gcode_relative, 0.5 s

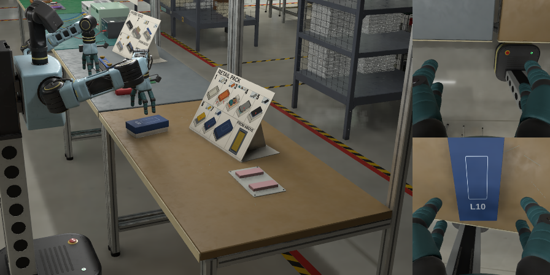R 463 -9 124, 0 1 -100, 20 -98 0, 104, tips 19 -60 131, 19 60 131, -19 60 131, -19 -60 131. L 330 387 197, 0 0 -100, 0 -100 0, 112, tips 19 66 131, 19 -66 131, -19 -66 131, -19 66 131. Base. Camera -232 -2322 962, 37 85 -38, 92 -39 1

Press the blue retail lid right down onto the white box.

T1 G91 G1 X-10.5 Y-6.0 Z13.9 A0.0 B0.0 C0.0 S104.0
